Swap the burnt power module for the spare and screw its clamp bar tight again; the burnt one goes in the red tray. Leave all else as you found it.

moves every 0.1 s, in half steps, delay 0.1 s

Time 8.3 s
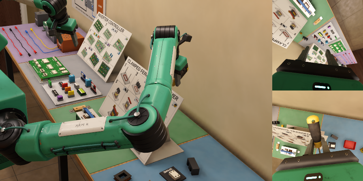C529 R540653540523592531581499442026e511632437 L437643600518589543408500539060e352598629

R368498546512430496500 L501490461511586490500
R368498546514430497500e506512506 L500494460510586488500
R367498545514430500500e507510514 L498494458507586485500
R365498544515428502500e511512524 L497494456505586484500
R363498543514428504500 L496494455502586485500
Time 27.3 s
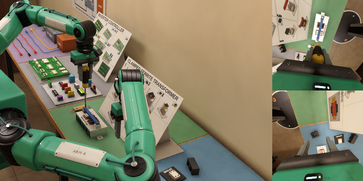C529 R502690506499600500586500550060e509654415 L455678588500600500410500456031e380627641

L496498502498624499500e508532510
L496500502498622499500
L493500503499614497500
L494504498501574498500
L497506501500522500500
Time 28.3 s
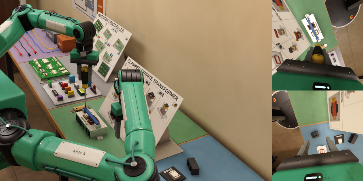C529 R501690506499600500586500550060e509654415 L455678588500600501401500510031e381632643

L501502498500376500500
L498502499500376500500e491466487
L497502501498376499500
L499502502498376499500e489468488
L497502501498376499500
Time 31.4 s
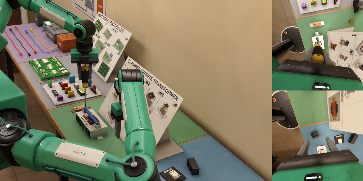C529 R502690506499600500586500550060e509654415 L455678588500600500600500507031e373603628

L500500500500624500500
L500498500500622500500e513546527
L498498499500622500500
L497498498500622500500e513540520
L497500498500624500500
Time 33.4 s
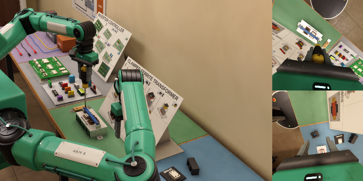C529 R501690506499600500586500550060e509654415 L455678588500600501413500549031e383636644

L498502499498376499500
L498502499498376499500e491470492
L499502497500376500500
L501502503497376501500e492470490
L501502503497376501500
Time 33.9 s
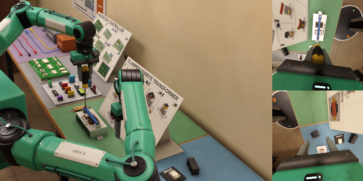C529 R501690506499600500586500550060e509654415 L455678588500600501415501447031e380628642

L499502502498376499500e490466486
L497502498501376498500
L497502498501376498500e491466485
L496502502498376499500
L497502501498376499500e490464482
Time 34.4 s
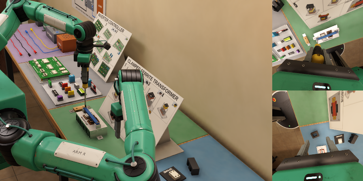C529 R501690506499600500586500550060e509654415 L455678588500600501509501400031e378619638

L496502502498376499500
L498502499500376500500e491458473
L498502499500376500500
L497502501500376500500e493456470
L494502501498376499500
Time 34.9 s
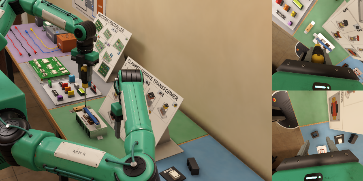C529 R501690506499600500586500550060e509654415 L455678588500600500593500463031e375608632

L495502497501376498500e492454464
L496502500500376500500
L497502498500376500500e495452452
L497502498500384500500e497448441
L497502501500426500500
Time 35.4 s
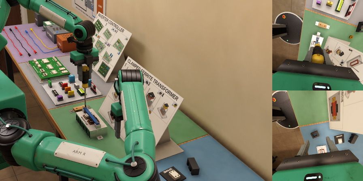C529 R501690506499600500586500550060e509654415 L455678588500600500574500567031e373597622

L497502501500470500500
hold
hold
L496496500
L497492501500510500500
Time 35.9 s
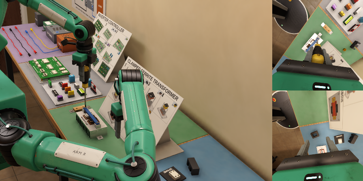C529 R502690506499600500586500550060e509654415 L455678588500600500548500588031e372592617

L497492501500550500500e504514517
L498496499500594500500e507532538
L500498500500618500500
L498498503498624499500e509552549
L498498503498624499500
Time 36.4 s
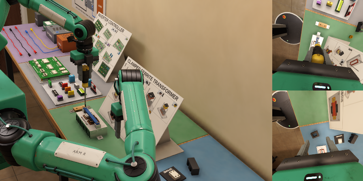C529 R502690506499600500586500550060e509654415 L455677588500600500587500549031e373597623

L499498497500624500500e511548538
L501498498500622500500
L500500500500622500500e512544529
L496500502498622499500
L497498498500624500500e511540524
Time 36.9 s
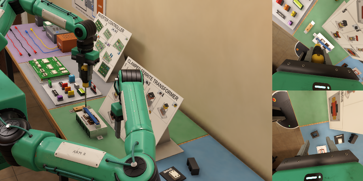C529 R502690506499600500586500550060e509654415 L456677588500600500583500445031e375610633

L499498497500624500500
L499498497500624500500e514538519
L497500501498624499500
L496498500498622499500e510536518
L495498497501622498500
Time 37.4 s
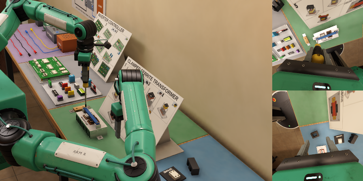C529 R502690506499600500586500550060e509654415 L456677588500600500488500401031e378620639

L495498497501624498500e512532510
L497500498500624500500
L498498499500622500500e512536510
L498498499500622500500
L494498501498624499500e508532510
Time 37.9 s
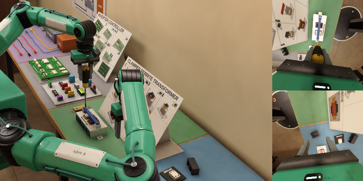C529 R502690506499600500586500550060e509654415 L455677588500600500410500456031e381629642

L494500501498624499500
L492500502499616497500e507528507
L496504500501574498500
L497506501500522500500
L499504497500456500500
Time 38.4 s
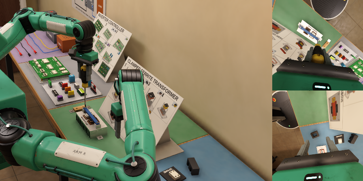C529 R502690506499600500586500550060e509654415 L455678588500600500419500558031e382636644

L497502498498406499500e496484495
L498502499498382499500e494472491
L500502500497376501500
L500502500497374501500e494472491
L499502497500376500500
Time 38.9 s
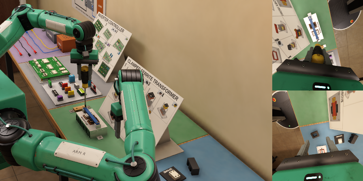C529 R501690506499600500586500550060e509654415 L455678588500600501401500488031e381631643

L499502497500376500500e493468488
L498502499498376499500
L500502500498376499500e489468488
L499502502498376499500
L499502502498376499500e490466486
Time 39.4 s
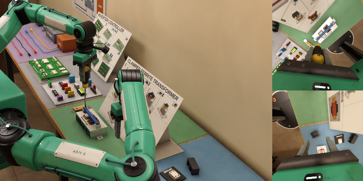C529 R501690506499600500586500550060e509654415 L455678588500600501456501410031e379622639

L499502502498376499500
L496502500499376497500e489462481
L497502498501376498500
L497502501500376500500e489460476
L496502502498376499500
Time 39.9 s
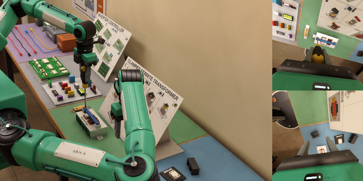C529 R501690506499600500586501550060e509654415 L455678588500600501560500420031e376613635

L496502502498376499500e489458472
L494502498501376498500
L496502500500376500500e494454461
L496502500500376500500
L497502498500376500500
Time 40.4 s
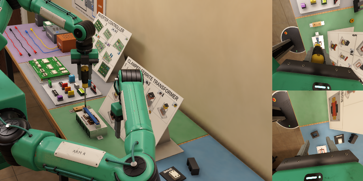C529 R501690506499600500586500550060e509654415 L455678588500600500596500529031e373601627

L498502496502384501500e501450443
L497502501500426500500
L497502501500470500500
hold
hold
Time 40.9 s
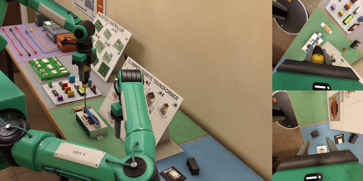C529 R502690505499600500586500550060e509654415 L455678588500600500548500588031e372592617

L497496501e502496494
L497492501500510500500
L497492501500550500500
L497496501500594500500e505536544
L498500503498618499500
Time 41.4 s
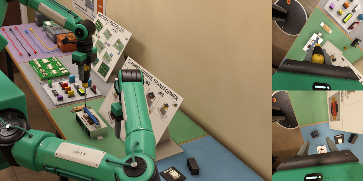C529 R502690505499600500586500550060e509654415 L455677588500600500559500580031e372593618

L499498502498624499500e510548547
L500498500500624500500
L498498496501622498500e512546536
L499498502498622499500
L498498499500624500500e511546531
